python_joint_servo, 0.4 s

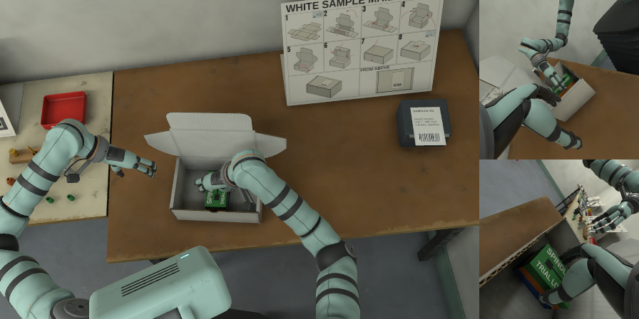R joints 60 14 -34 94 88 -100 -5, 492 66 57, 17 1 -99, -7 100 0, 64, tips 12 4 105, 18 80 105, 4 81 105. L joints 46 71 -21 101 140 -94 -23, 483 266 131, 1 -9 -100, -10 99 -9, 70, tips 13 2 105, 18 -81 106, 3 -80 105. Torso joints 185. Base. Camera 62 -157 1189, 41 14 -90, 14 -99 -9
right.servo_j([1.040, 0.248, -0.588, 1.633, 1.535, -1.747, -0.080])
right.gripper.move(0.064)
right.move_thumb(0.012, 0.004, 0.105)
right.move_index(0.018, 0.080, 0.105)
right.move_middle(0.004, 0.081, 0.105)
left.servo_j([0.807, 1.235, -0.358, 1.759, 2.435, -1.642, -0.410])
left.gripper.move(0.070)
left.move_thumb(0.013, 0.002, 0.105)
left.move_index(0.018, -0.081, 0.106)
left.move_middle(0.003, -0.080, 0.105)
torso.move(0.185)
base.move(0.000, 0.000, 0.000)

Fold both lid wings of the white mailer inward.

right.servo_j([1.045, 0.251, -0.588, 1.636, 1.541, -1.752, -0.072])
right.gripper.move(0.071)
right.move_thumb(0.012, -0.003, 0.105)
right.move_index(0.018, 0.081, 0.105)
left.gripper.move(0.071)
left.move_index(0.018, -0.081, 0.105)
left.move_middle(0.003, -0.081, 0.105)
